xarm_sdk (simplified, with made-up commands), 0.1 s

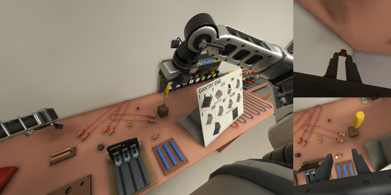R 386 -250 310, 37 0 -93, 0 -100 0, 44. L 623 400 103, 43 75 -50, -87 50 0, 17. Base. Camera 118 -35 536, 70 -31 -64, -41 -91 0
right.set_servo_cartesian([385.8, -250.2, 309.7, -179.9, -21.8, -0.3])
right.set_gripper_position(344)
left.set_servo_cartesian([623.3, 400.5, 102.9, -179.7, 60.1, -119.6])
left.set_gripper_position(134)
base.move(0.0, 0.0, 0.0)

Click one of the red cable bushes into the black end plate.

right.set_servo_cartesian([385.8, -250.2, 309.7, -179.9, -21.8, -0.2])
left.set_servo_cartesian([623.4, 400.3, 102.5, -179.7, 60.1, -119.6])
left.set_gripper_position(0)
base.move(-2.4, 0.0, 0.0)
